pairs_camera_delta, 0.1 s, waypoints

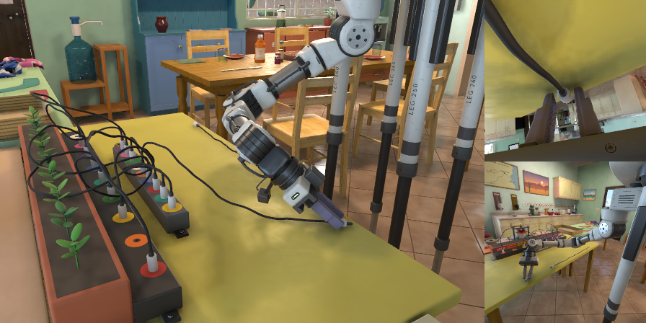R 191 115 815, 74 67 9, 22 -37 90, 23. Base. Camera 434, 1 -92 -38

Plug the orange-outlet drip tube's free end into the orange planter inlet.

position x=+0 y=+0 z=+0 grip=-23 | base forward=+0 left=+0 turn_left=+0.0
